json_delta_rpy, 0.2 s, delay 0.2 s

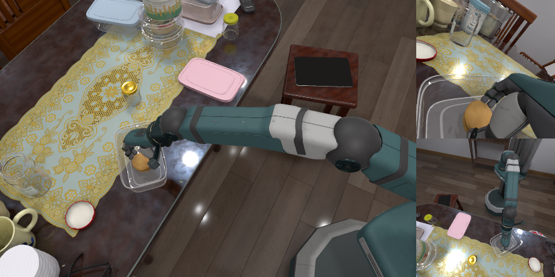R 478 666 32, -11 12 -99, 72 69 1, 51, tips 15 14 124, 22 80 126, 4 80 125. Camera 19 569 840, 50 -11 -86, -27 -96 -4

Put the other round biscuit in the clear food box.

{"arm": {"grip": 0.55, "thumb": {"thumb_x": -2.0, "thumb_y": -7.2, "thumb_z": 0.2}, "index": {"index_x": 0.3, "index_y": 6.5, "index_z": 0.4}, "middle": {"middle_x": -0.1, "middle_y": 3.9, "middle_z": 0.3}}}
